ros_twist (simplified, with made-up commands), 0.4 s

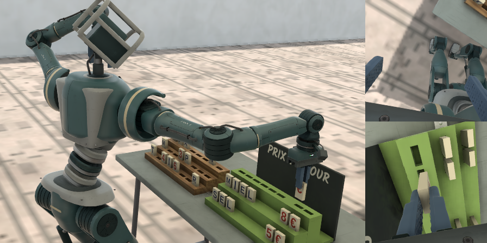R 281 -686 200, 0 2 -100, -95 31 1, 11. L 268 277 434, 1 0 -100, 0 -100 0, 110. Base. Camera -1053 -1325 846, 72 62 -31, 66 -75 4

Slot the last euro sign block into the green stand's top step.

right_twist: {linear: {x: -0.015, y: -0.078, z: -0.060}, angular: {x: 0.00, y: 0.00, z: 0.00}}
right_gripper: {position: 0.000}
left_twist: {linear: {x: 0.000, y: 0.000, z: 0.000}, angular: {x: 0.00, y: 0.00, z: 0.00}}
left_gripper: {position: 0.110}
cmd_vel: {linear: {x: 0.000, y: 0.000}, angular: {z: 0.000}}
